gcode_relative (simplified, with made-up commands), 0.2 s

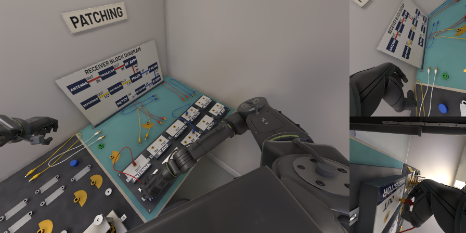R 262 49 899, 47 67 -57, -80 60 5, 0, tips 14 31 90, 15 49 91, 5 38 53, -9 36 47, -19 35 43. L 499 292 1054, 5 17 -98, -97 26 0, 12, tips 14 -22 90, 14 -57 91, 5 -37 63, -8 -33 56, -18 -32 50. Base. Head -22 51. Camera 123 -26 1453, 58 -23 -78, -37 -93 0

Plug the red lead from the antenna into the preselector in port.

T1 G91 G1 X1.2 Y-0.1 Z-3.5 A0.2 B0.1 C0.0 S0.0
T1 M100 (thumb) 0.2 1.1 -1.1
T1 M100 (index) 0.4 -0.4 -1.0
T2 G91 G1 X0.0 Y0.0 Z0.0 A0.0 B0.0 C0.0 S12.3
